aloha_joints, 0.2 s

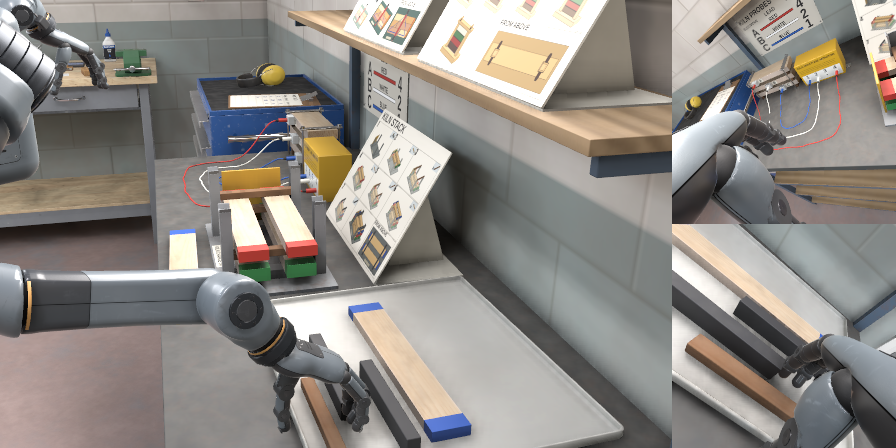R joints -48 29 21 116 29 -42 20, 254 -570 34, 1 -1 -100, 85 -52 1, 75, tips 17 1 123, 28 92 125, 6 93 124, -17 93 121. L joints -5 64 21 131 61 -86 27, 480 397 337, 0 0 -100, -100 0 0, 96, tips 17 13 122, 29 -106 123, 6 -107 125, -18 -107 121. Torso joints 775. Camera -332 -1139 625, 69 63 -36, 67 -74 0
[-0.090, 1.111, 0.373, 2.287, 1.063, -1.494, 0.465, 1.00, 0.017, 0.013, 0.122, 0.029, -0.106, 0.123, 0.006, -0.107, 0.125, -0.018, -0.107, 0.121, -0.842, 0.514, 0.371, 2.028, 0.514, -0.728, 0.352, 0.78, 0.017, 0.001, 0.123, 0.028, 0.092, 0.125, 0.006, 0.093, 0.124, -0.017, 0.093, 0.121, 0.775]

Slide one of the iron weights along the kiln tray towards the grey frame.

[-0.091, 1.110, 0.373, 2.286, 1.064, -1.493, 0.463, 1.00, 0.017, 0.013, 0.122, 0.029, -0.106, 0.123, 0.006, -0.107, 0.125, -0.018, -0.107, 0.121, -0.823, 0.481, 0.340, 2.061, 0.447, -0.758, 0.380, 0.78, 0.017, 0.001, 0.123, 0.028, 0.093, 0.125, 0.006, 0.092, 0.124, -0.016, 0.093, 0.121, 0.775]
